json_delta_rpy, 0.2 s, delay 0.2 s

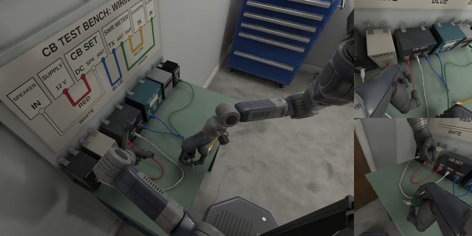R 371 -23 888, -21 40 -89, 89 46 0, 1, tips 18 34 106, 20 57 107, 7 44 63, -10 41 57, -22 41 51. L 523 32 950, -42 -58 -69, -88 8 47, 11, tips 17 -28 106, 18 -66 108, 6 -44 74, -10 -40 66, -22 -39 60. Base. Camera 270 278 1602, 29 -53 -80, -88 -47 -1

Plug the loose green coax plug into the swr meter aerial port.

{"right": {"position": {"x": 8.4, "y": -6.4, "z": 15.7}, "rotation": {"roll": -1.1, "pitch": 0.8, "yaw": -5.5}, "grip": 0.00, "ring": {"ring_x": 0.4, "ring_y": 1.6, "ring_z": -0.7}}}
